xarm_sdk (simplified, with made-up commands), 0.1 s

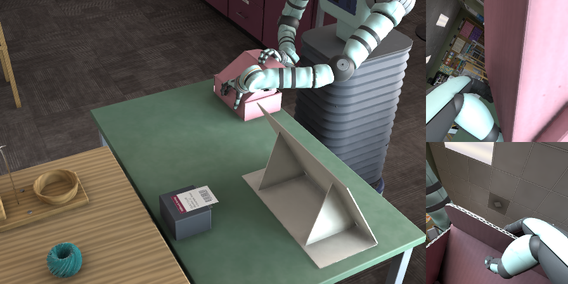R 422 21 943, 85 46 -26, 29 1 96, 18, tips 13 31 102, 18 61 105, 4 61 105. L 572 43 853, 17 -21 -96, 0 98 -21, 68, tips 13 1 105, 17 -80 106, 3 -80 105. Base. Camera 1384 1522 1901, -36 -72 -59, -89 45 0
right.set_servo_cartesian([421.9, 21.3, 942.6, 105.4, -7.1, 116.5])
right.set_gripper_position(187)
right.move_thumb(13.1, 30.9, 102.5)
right.move_index(18.0, 61.2, 104.8)
right.move_middle(4.1, 61.3, 105.0)
left.set_servo_cartesian([572.2, 43.3, 852.7, -167.7, 9.8, -178.0])
left.set_gripper_position(717)
left.move_thumb(12.8, 0.9, 104.6)
left.move_index(17.0, -79.5, 105.9)
left.move_middle(3.3, -79.9, 105.1)
base.move(0.0, 0.0, 0.0)

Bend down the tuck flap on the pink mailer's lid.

right.set_servo_cartesian([417.1, 20.3, 963.1, 102.0, -7.5, 122.7])
right.set_gripper_position(227)
right.move_thumb(13.3, 30.6, 101.8)
right.move_index(18.0, 64.8, 105.0)
right.move_middle(4.1, 64.3, 105.0)
left.set_servo_cartesian([571.9, 42.7, 852.3, -167.8, 10.0, -178.0])
left.set_gripper_position(724)
left.move_thumb(13.0, 1.7, 104.6)
left.move_index(17.6, -79.9, 105.9)
left.move_middle(3.3, -80.5, 105.1)
